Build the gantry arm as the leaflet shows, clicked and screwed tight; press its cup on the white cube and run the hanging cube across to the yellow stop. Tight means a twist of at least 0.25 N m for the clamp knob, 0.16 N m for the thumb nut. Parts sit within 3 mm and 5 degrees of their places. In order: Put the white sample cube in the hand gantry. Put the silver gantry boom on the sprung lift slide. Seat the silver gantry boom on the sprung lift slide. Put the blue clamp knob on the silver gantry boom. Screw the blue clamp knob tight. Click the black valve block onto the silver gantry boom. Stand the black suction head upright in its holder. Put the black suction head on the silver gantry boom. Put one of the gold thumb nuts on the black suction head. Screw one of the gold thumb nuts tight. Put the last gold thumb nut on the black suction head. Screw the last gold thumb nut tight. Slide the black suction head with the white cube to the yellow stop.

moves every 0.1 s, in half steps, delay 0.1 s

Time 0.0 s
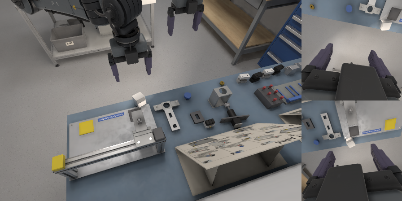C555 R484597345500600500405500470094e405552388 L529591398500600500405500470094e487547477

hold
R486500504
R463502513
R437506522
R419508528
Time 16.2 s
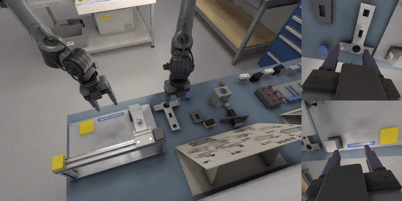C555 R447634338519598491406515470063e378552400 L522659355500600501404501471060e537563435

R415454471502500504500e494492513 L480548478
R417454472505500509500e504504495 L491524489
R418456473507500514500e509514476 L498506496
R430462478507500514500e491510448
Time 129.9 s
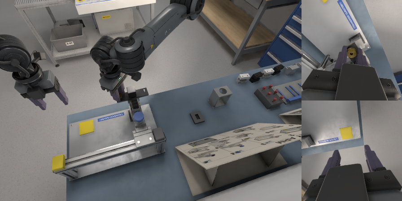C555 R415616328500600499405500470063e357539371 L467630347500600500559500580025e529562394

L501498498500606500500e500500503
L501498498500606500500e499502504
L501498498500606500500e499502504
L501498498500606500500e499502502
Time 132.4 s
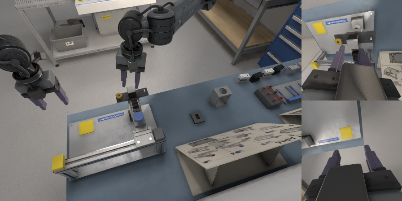C555 R415616328500600499405500470063e357539371 L487618352487598484598515513045e551564419

L599530534509436511500
L601530535508436509500
L599530534508438509500
L599530534507438511500
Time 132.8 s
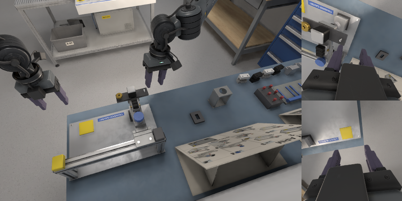C555 R415617328500600499405500470063e357539371 L509625360487598484579520558045e566557434

L599530534507438511500
L601530532508438509500e522464568
L598530533508438509500e508468562
L597530534508438509500e507470553
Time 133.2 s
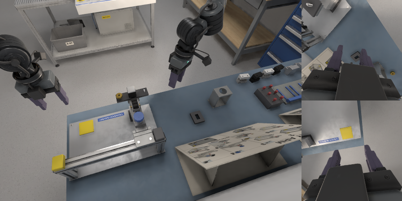C555 R415617328500600499405500470063e357539371 L531632367487598484541520589045e572549449

L601530532509438508500e504474545
L601530532509438508500e498480537
L599530534509438508500
L600530537512438505500
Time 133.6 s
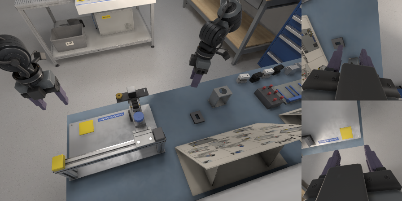C555 R415617328500600499405500470063e357539371 L554638375488598485494514599045e572544457

L600530537513438503500
L599530534514438502500
L599530534516438500500e485510496
L599528534515438497500e485514490
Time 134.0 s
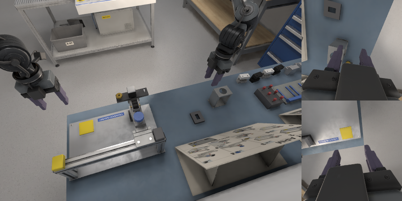C555 R415617328500600499405500470063e357539371 L573644381492599490454505589045e571545458

L598530535515438494500e490514487
L597534534514440493500
L581554528511450493500
L557572522508464494500
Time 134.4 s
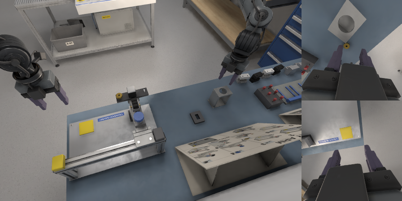C555 R415617328500600499405500470063e357539371 L594653388498600498421500561045e569548453

L529570512505480497500
L510554503
L501530498
hold
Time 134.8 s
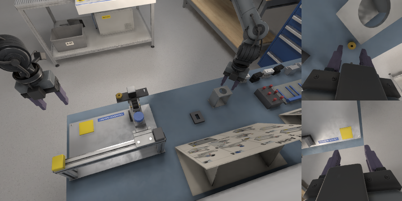C555 R415617328500600499405500470063e357539371 L597665390499600500415499553045e570551447

L500500500
hold
L500504500
L500520500498500499500
L500536500
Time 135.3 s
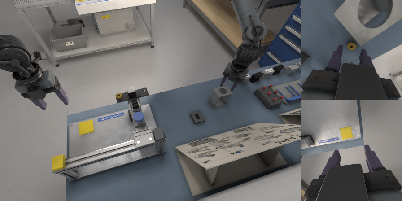C555 R415617328500600499405500470063e357539371 L598667390500600500416500553045e569552446

L498540499
L500534500
L500520500
hold
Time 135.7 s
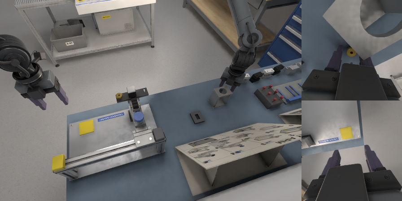C555 R415617328500600499405500470063e357539371 L597674390500600500415500553045e569554441

hold
L499500502500500500474
hold
hold
hold
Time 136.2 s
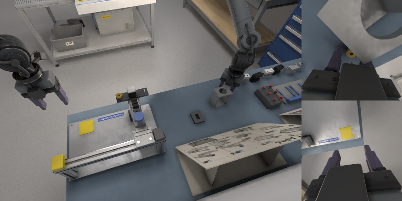C555 R415617328500600499405500470063e357539371 L597674390500600500415500553038e569554442

hold
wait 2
L501498498500500500492
hold
hold
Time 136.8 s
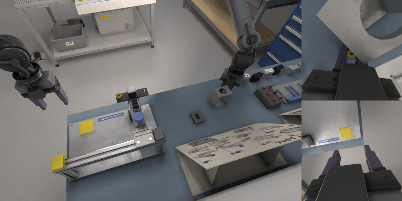C555 R415617328500600499405500470063e357539371 L597674390500600500415500553025e569554442

L500500500
L499496502
L499474502
L502444501
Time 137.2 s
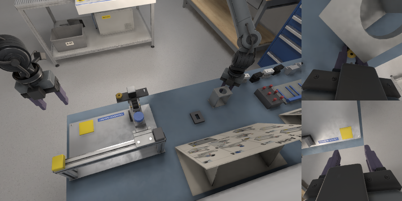C555 R415617328500600499405500470063e357539371 L597672390500600500415500553025e569553444

L501418498500498500500
L493404496500494500500e486482548
L469406490500474500500
L444418482502450501500
